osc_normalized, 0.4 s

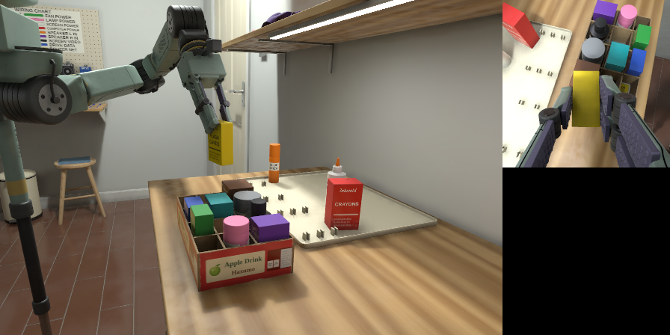R 608 -187 1003, 20 -54 -82, -94 -34 -1, 27. Base. Camera 495 -831 1082, 26 93 -26, 96 -27 2

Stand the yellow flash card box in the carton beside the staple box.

[-0.346, -0.313, -0.229, 0.027, -0.010, -0.318, 0.71, 0.000, 0.000, 0.000]
